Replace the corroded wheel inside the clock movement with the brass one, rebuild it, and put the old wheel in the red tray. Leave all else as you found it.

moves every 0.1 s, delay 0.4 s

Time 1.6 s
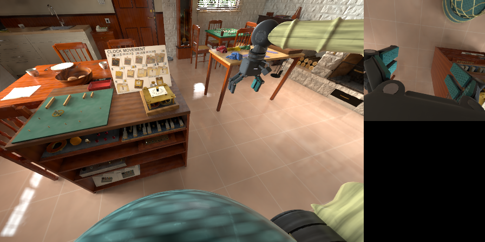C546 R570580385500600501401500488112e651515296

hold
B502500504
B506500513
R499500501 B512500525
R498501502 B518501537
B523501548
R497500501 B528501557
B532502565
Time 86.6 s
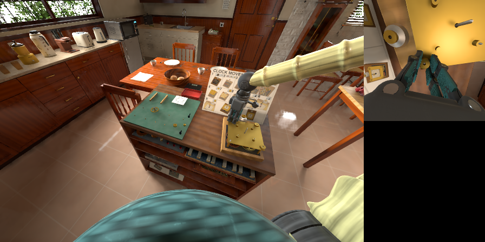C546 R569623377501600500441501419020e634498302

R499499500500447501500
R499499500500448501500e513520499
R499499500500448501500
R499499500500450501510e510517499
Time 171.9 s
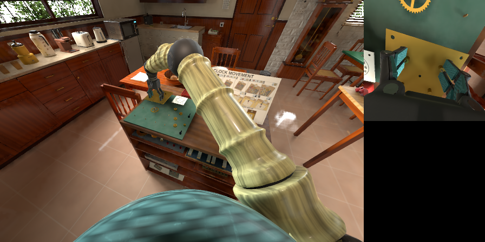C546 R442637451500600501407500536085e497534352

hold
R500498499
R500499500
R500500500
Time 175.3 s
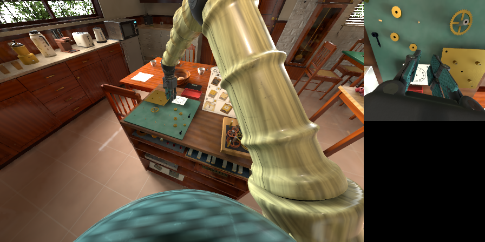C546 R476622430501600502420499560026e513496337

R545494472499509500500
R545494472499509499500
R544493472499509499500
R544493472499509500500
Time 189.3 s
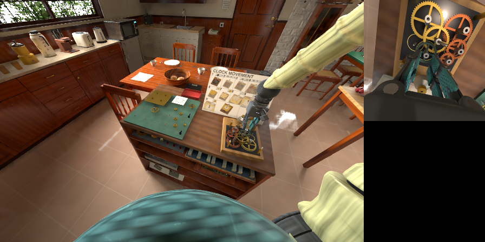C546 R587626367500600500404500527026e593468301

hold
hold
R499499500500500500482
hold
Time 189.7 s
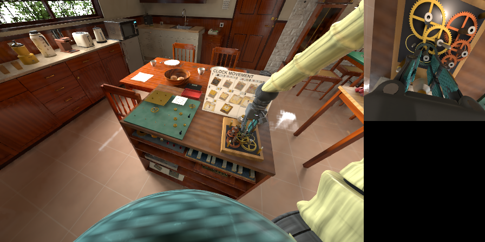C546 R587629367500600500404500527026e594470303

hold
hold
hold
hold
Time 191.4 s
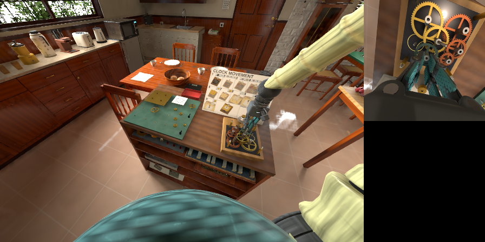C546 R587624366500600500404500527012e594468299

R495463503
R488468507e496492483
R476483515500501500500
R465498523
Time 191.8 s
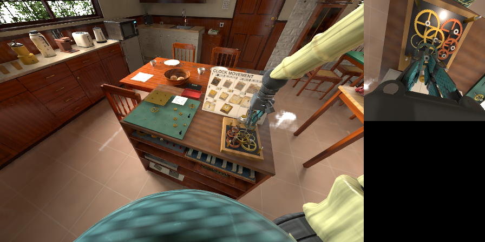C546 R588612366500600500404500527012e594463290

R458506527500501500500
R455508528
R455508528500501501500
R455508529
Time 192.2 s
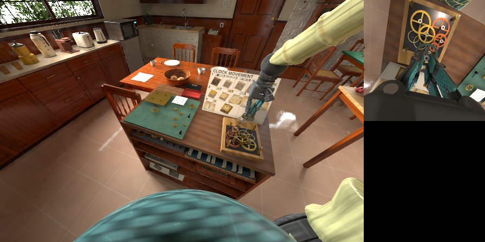C546 R580601371500600500404500528012e591460285

R455508529501501501500e474510530
R454508528501501500500e473511528
R454508528
R454508529501501501500
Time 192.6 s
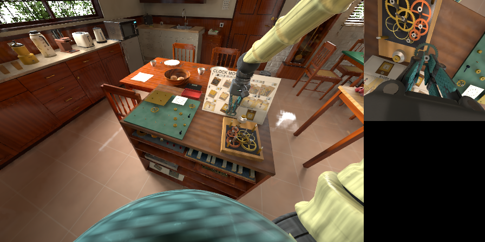C546 R561604383500600499404501529012e578462298

R455508529
R456508529501501500500
R455508529
R455508530500501500500
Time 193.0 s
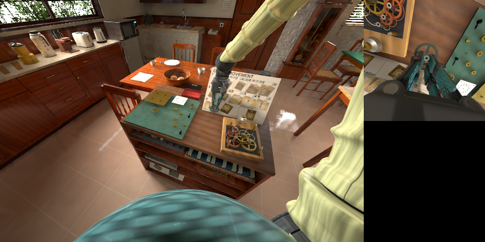C546 R541608395501600499405501530012e565466311

R459509533
R464509538501501501500e480525527
R471509543
R478508547501501501500
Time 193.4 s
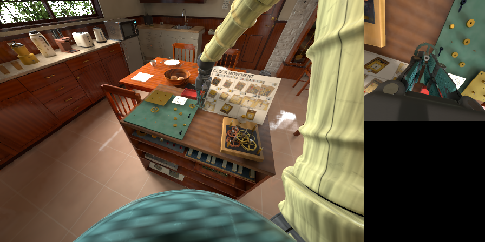C546 R521611408501600500405501532012e551473322

R486508551
R494508553501501500500
R503509554
R508509554501501500500
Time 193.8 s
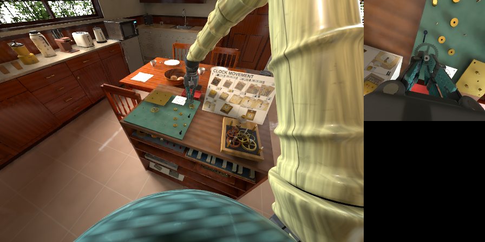C546 R506615425500600499406501533012e540484333

R511509553
R511508553502501500500
R511508552
R510508549501501500500
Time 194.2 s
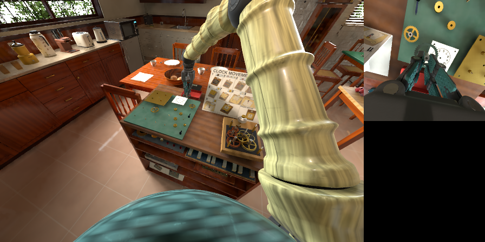C546 R504619448500600499406501534012e536501347

R509509542
R507510534
R505512523
R504514514
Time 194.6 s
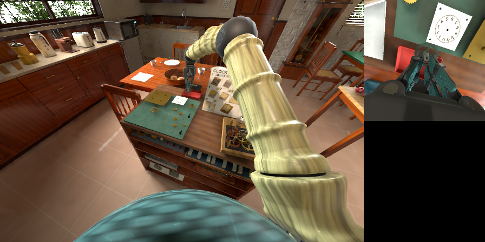C546 R507622470500600499406500535012e535522359

R503509507
hold
R500499500
hold
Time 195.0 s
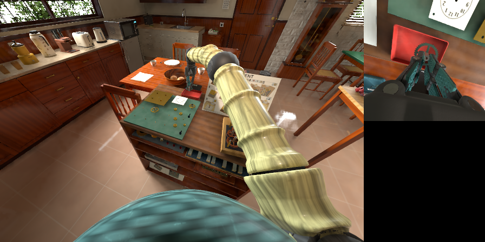C546 R510627483500600499407500536012e533547367

hold
R500500501
R500501501
R499503501
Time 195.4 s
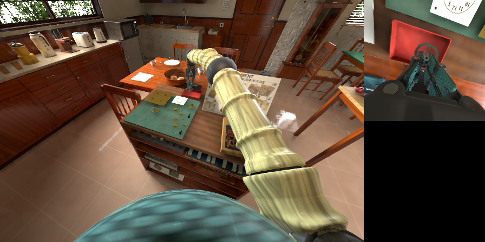C546 R510629484500600500407500536012e533552368

R499504500
R500505500
R500505499
R500505499500501500500
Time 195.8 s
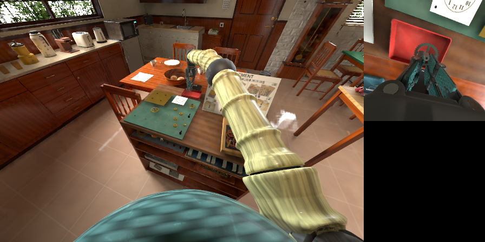C546 R510629485500600500407500536012e532553368

R500505500
R500505500
R500505500
R500504500
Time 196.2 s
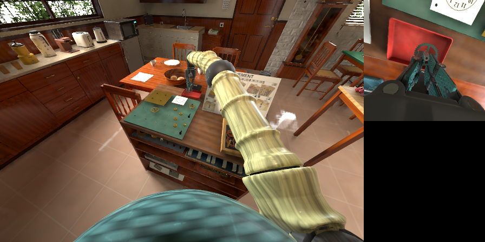C546 R510632484500600500407500536012e532554368

R499504499
R499505499
R500504500
R500503500
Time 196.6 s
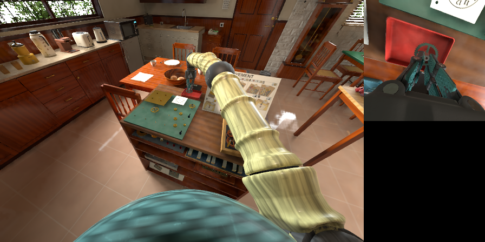C546 R510634485500600500407500537012e532556368

R500502500
R500502499
R500502500
R500503500
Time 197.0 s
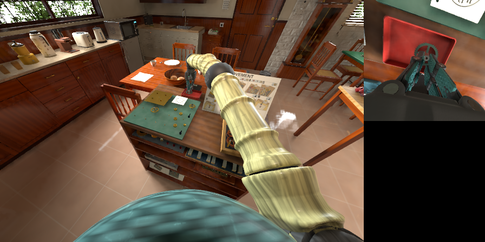C546 R510636485500600500407500537012e532557368

R500500500
hold
hold
hold
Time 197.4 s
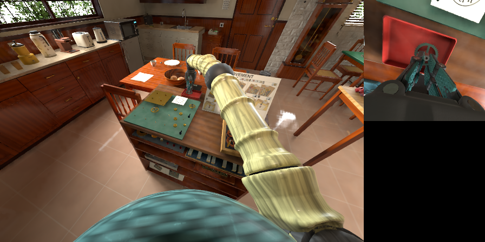C546 R510637485500600500407500537012e532558369

hold
hold
R500500500500500500514
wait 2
R499499499
hold
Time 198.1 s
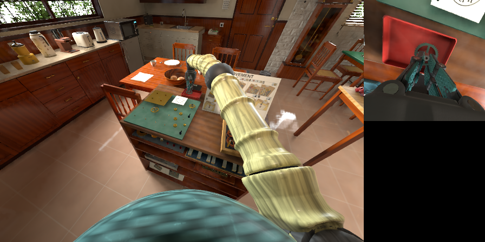C546 R510637485500600500407500537012e532557369

hold
R500494500
R500483500
R495476495
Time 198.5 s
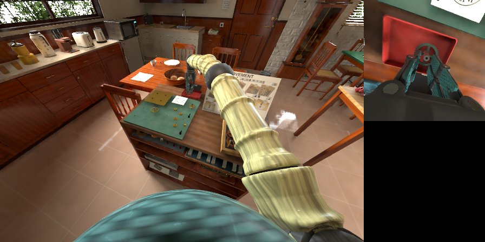C546 R510637485500600500407500537026e532557368

R486476487500499500500
R476481478500498499500
R468488470
R463493465500499500500
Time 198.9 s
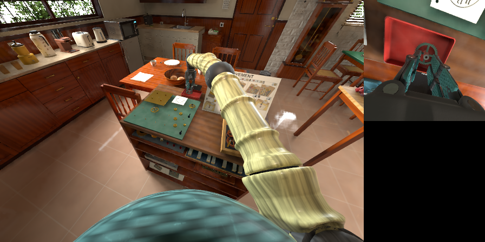C546 R510634484500600500407500537026e532555368

R461495463500498500500
R461495463
R461495463499498500500
R460494463
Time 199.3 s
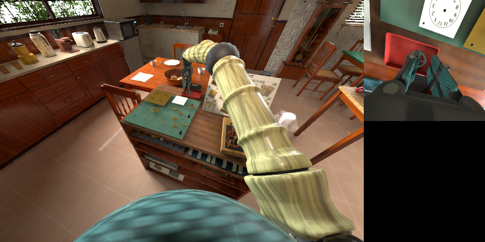C546 R501626476501600500406500535026e529537363

R461494463499499501500
R461495464500498501500
R461495464
R461495464499499500500e482482483
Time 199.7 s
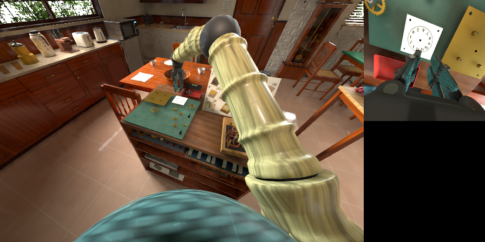C546 R484624460501600501405501532026e521520355

R462495464499498500500
R464496466
R468497470
R474500476499499500500e489494490
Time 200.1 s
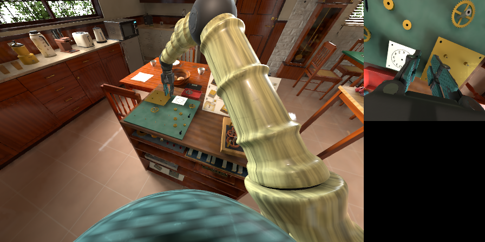C546 R467622443500600501405500530026e512509346

R482506482e500499499
R488514489500499500500e503505505
R494520494
R497517498
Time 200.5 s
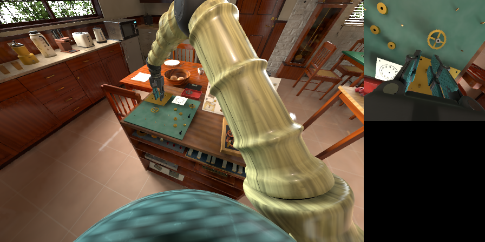C546 R451621429500600501404500529026e503503339

R499508499
hold
hold
hold
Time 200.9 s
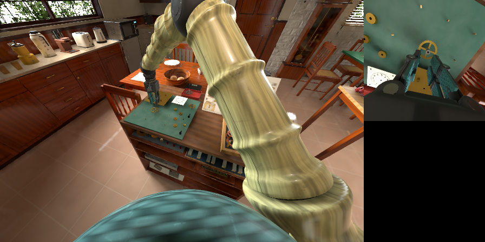C546 R445626423501600500404501527026e502504339

R498510500
R497519500
R497518500
R499511500
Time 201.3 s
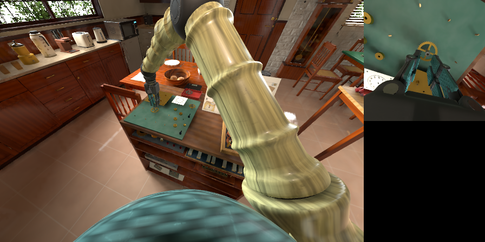C546 R445628423501600500404500527026e502505340

R500505499
hold
hold
R500500500500500501482
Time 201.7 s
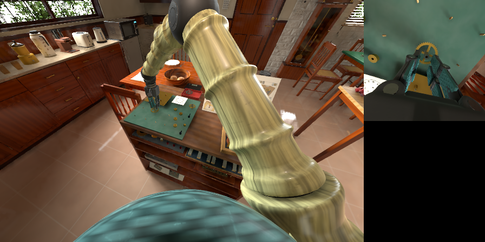C546 R444634423501600500404500527026e501508341

hold
hold
hold
hold
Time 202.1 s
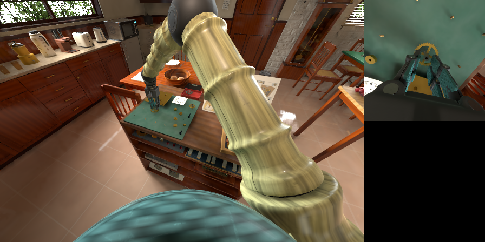C546 R444636423500600500404500527026e500509342

hold
R500496500
R500492500
R500489500
R500486500
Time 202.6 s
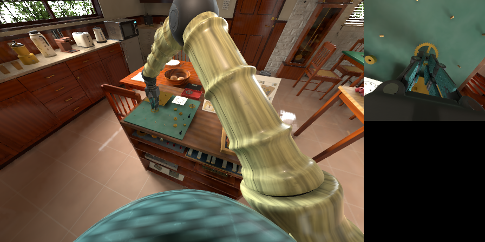C546 R444636423500600500404500527012e501509342

R500476500
R503466498
R514467494
R526476489
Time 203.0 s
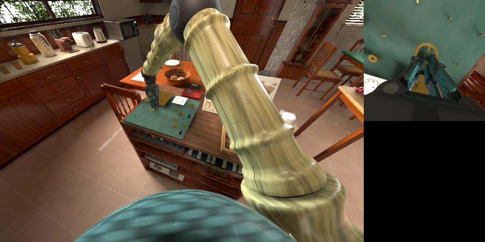C546 R444632423500600500404500527012e501508341

R539485485
R547490482
R551492479e535473488
R551492479e535476488
